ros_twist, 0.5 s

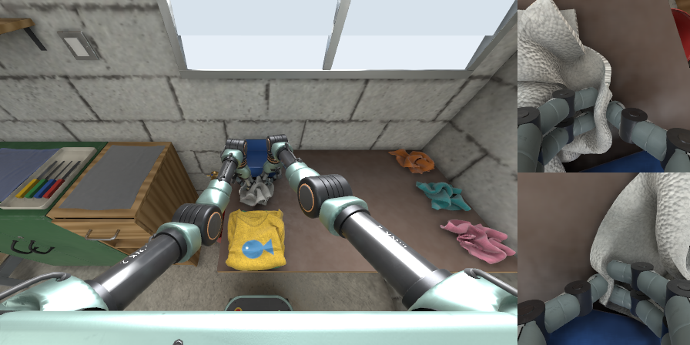R 636 -56 16, -1 6 -100, -35 94 6, 0, tips 0 -5 141, 12 10 144, -12 10 144. L 609 71 17, -2 -5 -100, 50 86 -6, 5, tips 0 9 142, 12 -12 145, -12 -13 145. Base. Head 0 50. Camera 128 0 689, 64 0 -77, 0 -100 0

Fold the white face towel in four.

right_twist: {linear: {x: -0.005, y: -0.004, z: 0.031}, angular: {x: 0.00, y: 0.00, z: 0.00}}
right_gripper: {position: 0.000}
right_thumb: {thumb_x: 0.000, thumb_y: 0.002, thumb_z: -0.002}
right_index: {index_x: 0.000, index_y: -0.002, index_z: -0.001}
right_middle: {middle_x: 0.000, middle_y: -0.003, middle_z: -0.001}
left_twist: {linear: {x: -0.004, y: 0.008, z: 0.029}, angular: {x: 0.00, y: 0.02, z: -0.04}}
left_gripper: {position: 0.000}
left_thumb: {thumb_x: 0.000, thumb_y: -0.002, thumb_z: -0.002}
left_index: {index_x: 0.000, index_y: 0.000, index_z: 0.000}
left_middle: {middle_x: 0.000, middle_y: 0.002, middle_z: 0.000}
cmd_vel: {linear: {x: 0.000, y: 0.000}, angular: {z: 0.000}}
head: {pan: 0.00, tilt: 0.00}
